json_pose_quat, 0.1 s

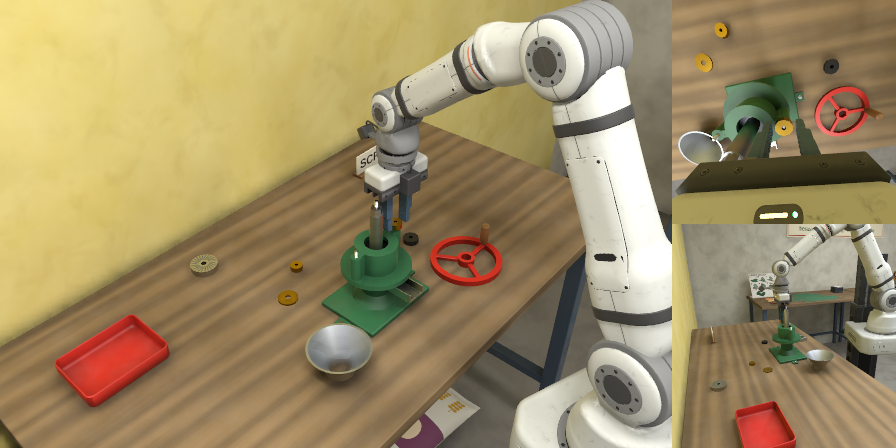R 115 -504 980, 0 1 -100, -98 -21 0, 33. Base. Camera 644 321 1709, -35 -72 -60, -88 46 -3
{"arm": {"position": [0.115, -0.504, 0.980], "rotation": [0.003, -0.778, 0.628, 0.003], "gripper": 0.033}, "base": [0.000, 0.000, 0.000]}

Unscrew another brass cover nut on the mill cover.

{"arm": {"rotation": [0.002, -0.588, 0.809, 0.004]}}
